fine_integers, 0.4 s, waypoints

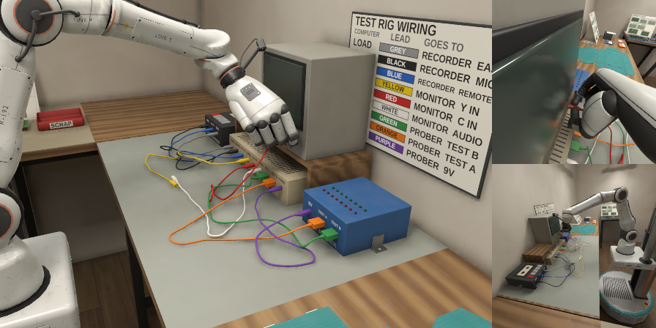R 714 33 147, 47 1 -88, -1 -100 -1, 0, tips 21 54 154, 26 79 157, 9 64 88, -14 61 79, -31 59 72. Base. Camera 213 -801 519, 39 83 -40, 91 -42 0
71432,3350,14693,-30384,169,-7591,0,2091,5438,15415,2621,7886,15748,943,6422,8836,-1423,6150,7888,-3114,5937,7187,0,0,0

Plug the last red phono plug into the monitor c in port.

71675,3423,14888,-30371,115,-7646,0,2085,5328,15417,2591,8069,15756,945,6420,8846,-1451,6225,7799,-3060,5973,7165,17,6,1
